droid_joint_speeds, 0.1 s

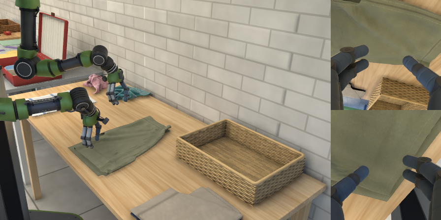R joints -33 -10 101 30 -63 128, 361 19 69, 0 0 -100, -22 -98 0, 49, tips 0 -34 145, 12 32 146, -12 32 146. L joints 3 -17 123 -20 -74 -119, 435 241 177, 22 -24 -95, 54 84 -9, 50, tips 0 34 145, 12 -33 147, -12 -33 147. Torso joints 760. Base. Camera 783 -1193 777, -8 91 -41, 100 10 2

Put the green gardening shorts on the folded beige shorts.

[-0.04, -0.01, 0.02, -0.12, 0.07, 0.16, 0.61, 0.000, 0.000, 0.000, 0.000, 0.000, 0.000, 0.000, 0.000, 0.000, 0.14, -0.07, 0.10, 0.39, 0.23, -0.61, 0.60, 0.000, 0.000, 0.000, 0.000, 0.000, 0.000, 0.000, 0.000, 0.000, 0.000, 0.000, 0.000, 0.00]
